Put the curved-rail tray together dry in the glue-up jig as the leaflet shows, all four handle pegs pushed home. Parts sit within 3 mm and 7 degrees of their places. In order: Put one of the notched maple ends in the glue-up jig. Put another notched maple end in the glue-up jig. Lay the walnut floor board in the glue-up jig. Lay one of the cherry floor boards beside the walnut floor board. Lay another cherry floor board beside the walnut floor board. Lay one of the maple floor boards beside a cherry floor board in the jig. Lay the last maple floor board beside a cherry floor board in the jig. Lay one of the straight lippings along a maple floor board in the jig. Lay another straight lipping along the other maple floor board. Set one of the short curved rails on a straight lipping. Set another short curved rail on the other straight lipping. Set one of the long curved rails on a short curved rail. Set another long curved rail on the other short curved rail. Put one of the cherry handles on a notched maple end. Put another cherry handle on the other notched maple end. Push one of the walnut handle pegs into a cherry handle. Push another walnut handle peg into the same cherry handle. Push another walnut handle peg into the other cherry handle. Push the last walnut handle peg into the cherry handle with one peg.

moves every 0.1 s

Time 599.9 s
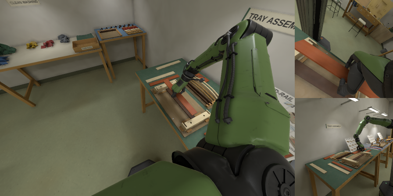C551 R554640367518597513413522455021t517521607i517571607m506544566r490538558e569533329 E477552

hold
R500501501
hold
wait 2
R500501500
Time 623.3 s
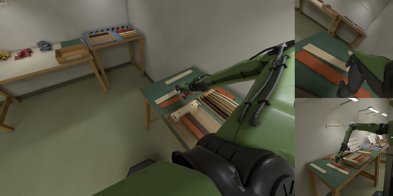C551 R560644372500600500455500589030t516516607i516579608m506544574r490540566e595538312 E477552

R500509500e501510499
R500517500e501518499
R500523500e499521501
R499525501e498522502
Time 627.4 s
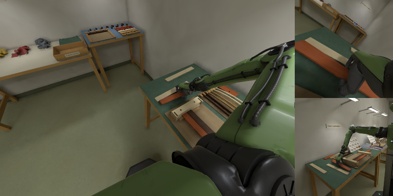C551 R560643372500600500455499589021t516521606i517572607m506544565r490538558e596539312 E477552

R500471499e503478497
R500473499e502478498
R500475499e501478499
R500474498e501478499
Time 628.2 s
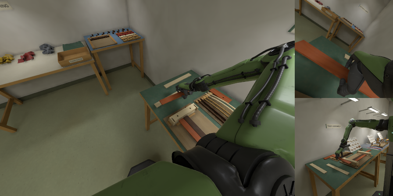C551 R560644372500600500455500589021t516521606i517572607m506544565r490538558e596539312 E477551

hold
hold
hold
hold
B501500500
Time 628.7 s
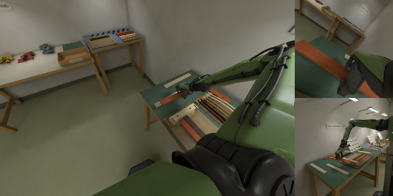C551 R560644372500600500455500589021t516521606i517572607m506544565r490538558e596538312 E477552

B505500502
B512500506
B521500510
B529500513
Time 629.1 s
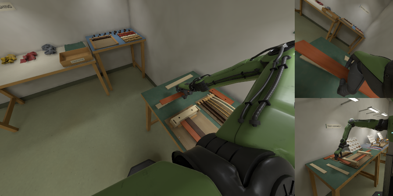C551 R560643372500600501455499589021t516521606i517572607m506544565r490538558e595538313 E477552

B536500516
B543501519
B549501522
R498500501 B554501523
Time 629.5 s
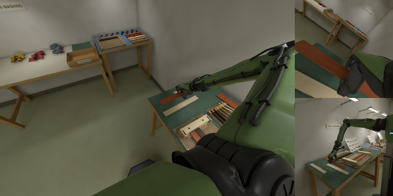C551 R560644372500600500455500589021t516521606i517572607m506544565r490538558e595538312 E477552

B559501526
B564502529
B568502530
B570502530
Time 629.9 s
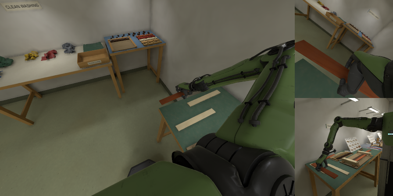C551 R560644372500600500455500589021t516521606i517572607m506544565r490538558e595538312 E477552

B571502530
B571502531
B571502531
B570502531
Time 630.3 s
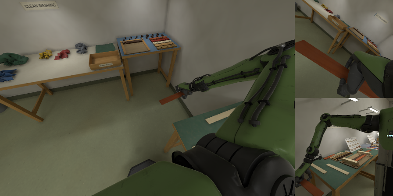C551 R560644372500600500455500589021t516521606i517572607m506544565r490538558e595538312 E477552

B568502530
B566502528
B562502526
B557502524
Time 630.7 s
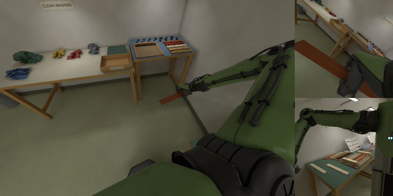C551 R560644371500600500455500589021t516521606i517572607m506544565r490538558e595538312 E477552

B551501522
B545501519
B538501517
R501499498 B531501514
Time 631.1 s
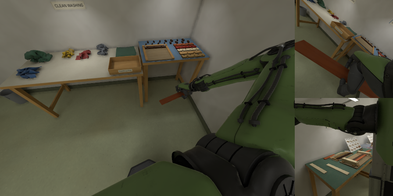C551 R560644371500600500455500589021t516521606i517572607m506544565r490538558e594538314 E477552

B524501509
B517500506
B509500503
B502500500
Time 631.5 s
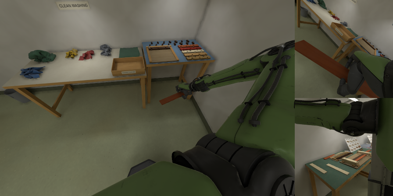C551 R561644371500600500455500589021t516521606i517572607m506544565r490538558e596538311 E477552

B499500495
B499500489
B500500482
B500500475
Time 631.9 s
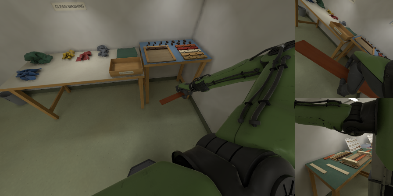C551 R560644372500600500455500589021t516521606i517572607m506544565r490538558e596538312 E477552

R501500501 B500500468
B500500463
B500500457
R500500499 B500500452
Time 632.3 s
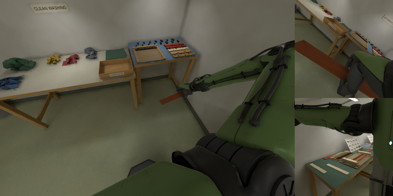C551 R561644372500600500455500589021t516521606i517572607m506544565r490538558e595538312 E477552

B500500446
B500500442
B500500437
B500500433
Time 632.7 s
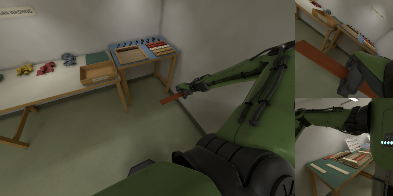C551 R561644372500600500455500589021t516521606i517572607m506544565r490538558e596538312 E477552

B500500429
B500500426
R500500500 B500500423
B500500421
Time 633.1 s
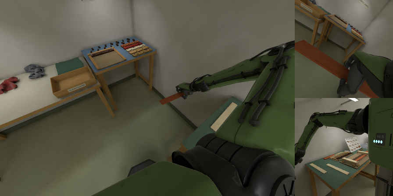C551 R561644372500600500455500589021t516521606i517572607m506544565r490538558e598538309 E477552

B500500418
R500500499 B500500416
B501501414
B501501414
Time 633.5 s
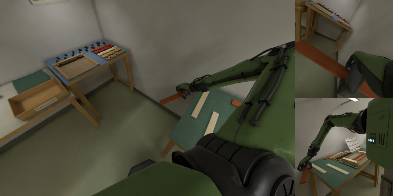C551 R561644371500600500455500589021t516521606i517572607m506544565r490538558e599538309 E477552

B500501414
B500501414
B500501414
R500499500 B500501415
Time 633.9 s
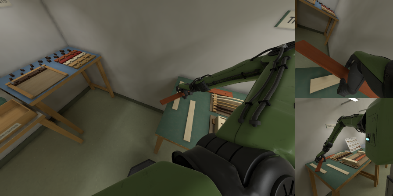C551 R561644371500600500455500589021t516521606i517572607m506544565r490538558e599538308 E477552

B500501418
B500501420
B500501422
B501501425
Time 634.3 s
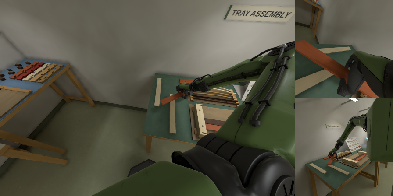C551 R561644372500600500455500589021t516521606i517572607m506544565r490538558e596538311 E477552

B501501428
B501501432
B500501436
R499499500 B500501441
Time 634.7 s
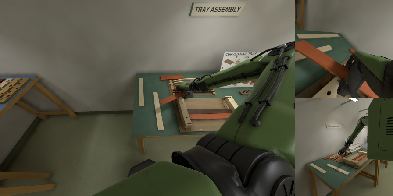C551 R561644372500600500455500589021t516521606i517572607m506544565r490538558e596538311 E477552

B500501446
B501501451
R498500500 B501501456
B501501461
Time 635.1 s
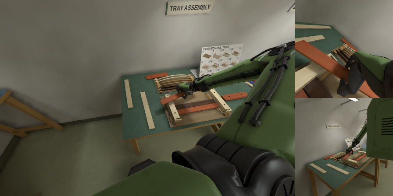C551 R561644372500600500455500589021t516521606i517572607m506544565r490538558e596538312 E477552

B500501467
B500501474
B501501481
B501501486
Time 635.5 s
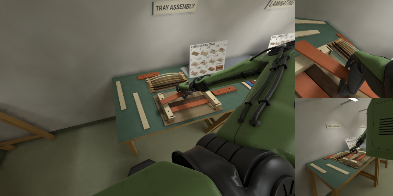C551 R561644372500600500455500589021t516521606i517572607m506544565r490538558e596538312 E477552

R498500501 B500501491
hold
hold
hold
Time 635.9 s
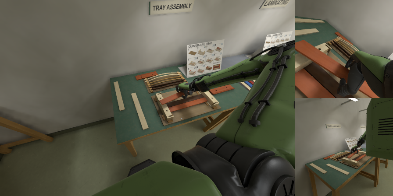C551 R560644372500600500455500589021t516521606i517572607m506544565r490538558e595538312 E477552

hold
hold
hold
hold
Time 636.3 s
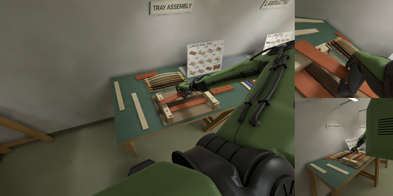C551 R560644372500600500455500589021t516521606i517572607m506544565r490538558e595538312 E477552

R507500506498503501500 B500500500
R515501513495506501500
R521500518492509502500
R523499520492510502500
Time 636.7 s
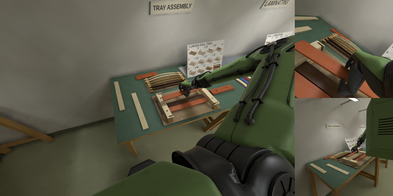C551 R567644377497600492464507593021t516521606i517572607m506544565r490538558e592538315 E477552

R518498516494508501500
R511497509496505501500
R505498504
hold
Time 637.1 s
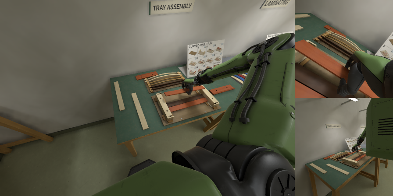C551 R572643380495599487470511595021t516521606i517572607m506544565r490538558e589538318 E477552

hold
R499500501501500499500
R499501501501501499500
R499501500
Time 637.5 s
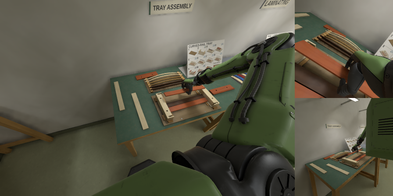C551 R571644381496599488471510595021t516521606i517572607m506544565r490538558e589538318 E477552

hold
hold
R500501500
R500505500e500505500
R500513500e500513500
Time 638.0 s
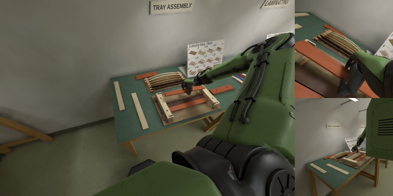C551 R571644381496599488471510595021t516521606i517572607m506544565r490538558e589538318 E477551

R499520500e499519501
R499523501e499522501
R500520501e499520500
R500512500e500513500
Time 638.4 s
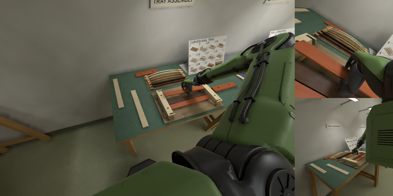C551 R571644381496599488471511595021t516521606i517572607m506544565r490538558e589538318 E477552

hold
hold
hold
R500500500
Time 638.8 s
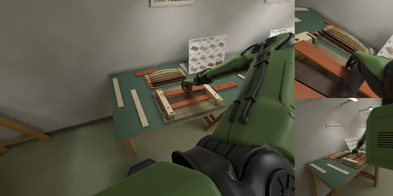C551 R571644381496599488471510595021t516521606i517572607m506544565r490538558e589538318 E477552

hold
hold
R501498500500499500500
R501497499500499501500
R501498499
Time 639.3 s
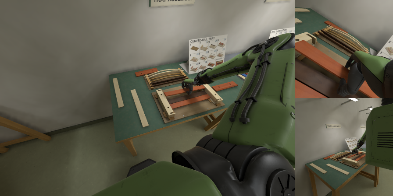C551 R572643381495599488470510595021t516521606i517572607m506544565r490538558e589538317 E477552

R501499500
hold
hold
hold
R500501499
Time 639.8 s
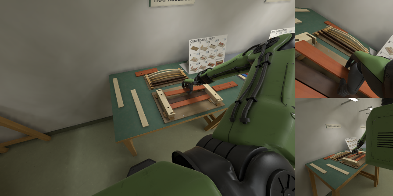C551 R572643381495599488470510595021t516521606i517572607m506544565r490538558e590538317 E477552

R500507499e500508500
R500515500e500516500
R500519501e500521500
R500516501e500518500
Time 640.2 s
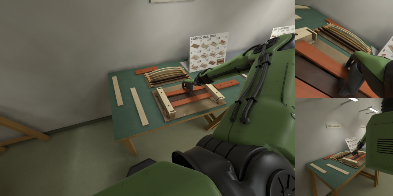C551 R572643381495599488470510595021t516521606i517572607m506544565r490538558e590537317 E477552

R499508501e500510500
hold
R500499499
hold
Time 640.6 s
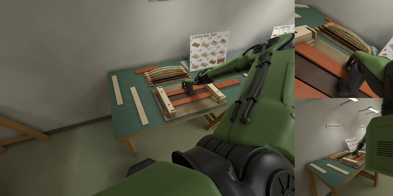C551 R572643381495599488470510595021t516521606i517572607m506544565r490538558e590538317 E477552

hold
Rt500506498i501493498
Rt500502499i500497499
Rt500499500i500501500
Rt500498500i500502500
Rt499497500i500503500
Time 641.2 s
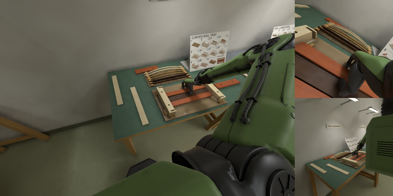C551 R572643381495599488470510595023t516521606i517573607m506544565r490538558e590538317 E477552

Rt499496501i499504500m500500501r500500501
Ri499504500m500500505r500501504
Rt500498500m500500506r500501506
Ri500501500m500500505
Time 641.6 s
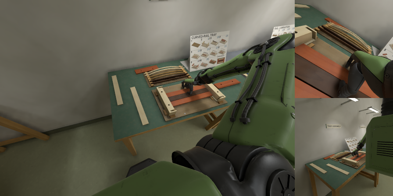C551 R572643381495599488470510595029t516517607i516578607m506544570r490539562e590538317 E477552

Rt500499500
hold
hold
R500499500
R500493500e500493500
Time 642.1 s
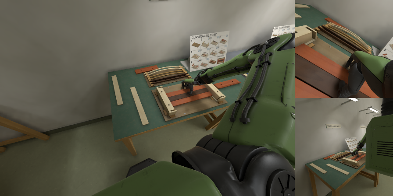C551 R572643381495599488470510595030t516516607i516578607m506544572r490539564e590538317 E477552

R500484500e500484500
R499476499m500500501r500501501e501478499
R499473498m500500502e502477498
R500472499e502477498
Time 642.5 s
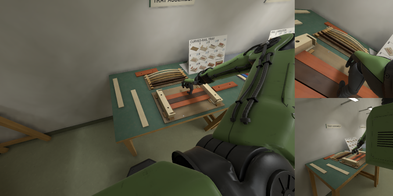C551 R572642381495599488470510595030t516516607i516578607m506544573r490540565e590538317 E477552

R500475499r500500501e501478499
R500480499499500499500e498478502
R500489498e498486502
hold
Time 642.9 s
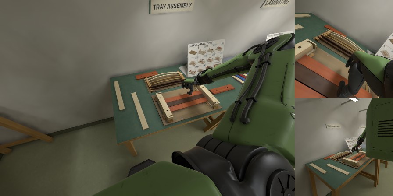C551 R572643380495599487469511595030t516516607i516578607m506544574r490540566e590538317 E477551

hold
hold
hold
hold
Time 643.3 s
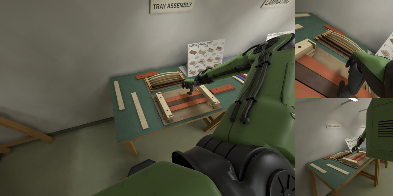C551 R572643380495599487469511595030t516516607i516578607m506544574r490540566e590538317 E477552

B500500504
B498500514
B496500529
R498499501 B495500543
